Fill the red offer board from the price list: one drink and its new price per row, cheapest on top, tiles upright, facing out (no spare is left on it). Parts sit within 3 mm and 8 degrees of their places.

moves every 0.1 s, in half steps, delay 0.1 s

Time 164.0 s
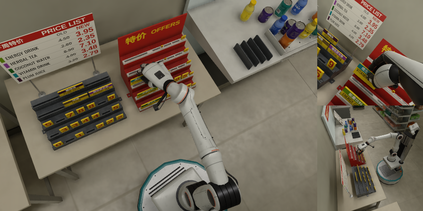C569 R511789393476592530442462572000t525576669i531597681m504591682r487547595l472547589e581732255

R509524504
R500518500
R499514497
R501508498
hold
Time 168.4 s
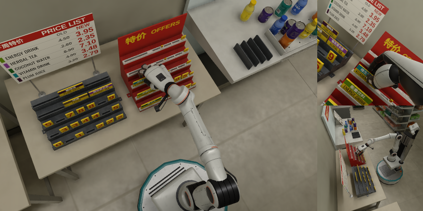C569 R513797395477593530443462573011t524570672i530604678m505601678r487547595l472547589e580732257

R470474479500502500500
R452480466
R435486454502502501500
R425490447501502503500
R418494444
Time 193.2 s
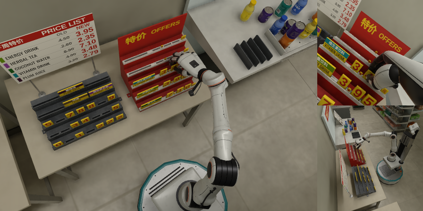C569 R553800416476592530445462574012t524569671i530604679m505601678r487547595l472547589e583734274

R494456495
R485460491m501500499
R465466479
R445474466
R426478454500502500500
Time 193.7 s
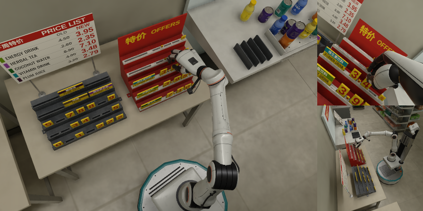C569 R547790413476592530445462574011t524569671i530604678m506600678r487547595l472547589e582734271

R416482449
R408486446
R405492444502502501500
R403496443
R403498443
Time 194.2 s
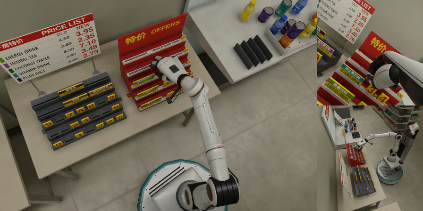C569 R524787399477592531447461575011t524569671i530604678m506600678r487547595l472547589e581732257

R404500446500502500500
R404504446
R405504449
R410508451499500502500
R414510453499502502500
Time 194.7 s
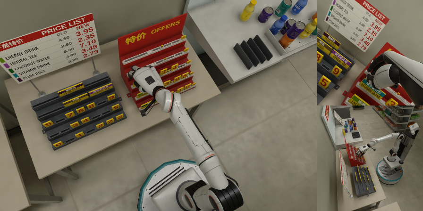C569 R497788385478592532448461576011t524569671i530604678m506600678r487547595l472547589e583732252

R416512454
R413512455
R413516455501502503500
R409520453
R408522452500500500500
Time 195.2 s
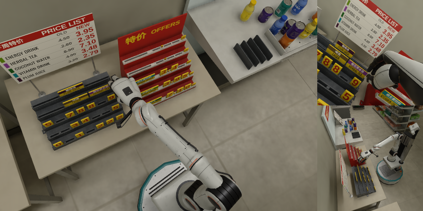C569 R474792373479592533450461577011t524569671i530604678m506600678r487547595l472547589e581732255

R409528453500500500500
R410532456
R419536460499500502500
R432538466
R454540476
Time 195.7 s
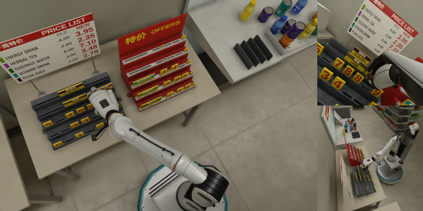C569 R450801361480592533450461577011t524569671i530604678m506600678r487547595l472547589e571733262

R481542489
R497540496
R504530502
R504516502
hold
